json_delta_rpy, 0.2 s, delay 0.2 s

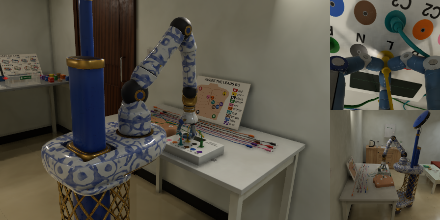R 404 -16 63, 1 -1 -100, 26 96 -1, 7, tips 0 -11 132, 11 7 132, -10 6 132. Base. Camera -685 -889 614, 69 67 -28, 70 -72 3

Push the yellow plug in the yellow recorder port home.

{"arm": {"position": {"x": 0.9, "y": -0.1, "z": 1.9}, "grip": 0.00, "thumb": {"thumb_x": 0.0, "thumb_y": -6.7, "thumb_z": 5.1}, "index": {"index_x": 5.7, "index_y": 3.0, "index_z": 7.1}, "middle": {"middle_x": -5.8, "middle_y": 3.4, "middle_z": 6.6}}}
